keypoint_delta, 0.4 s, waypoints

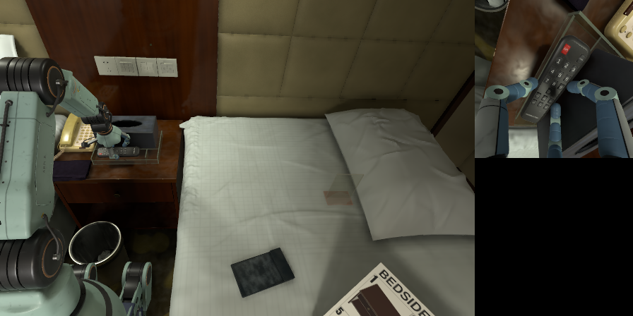R -448 847 862, 0 95 30, -9 -30 95, 49, tips 0 -37 147, 25 18 145, -24 18 145. Base. Camera 1444, 5 71 70, 100 -7 0

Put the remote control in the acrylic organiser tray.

R500523509497496515500504487t500509498i497495499m504494498 B500500500
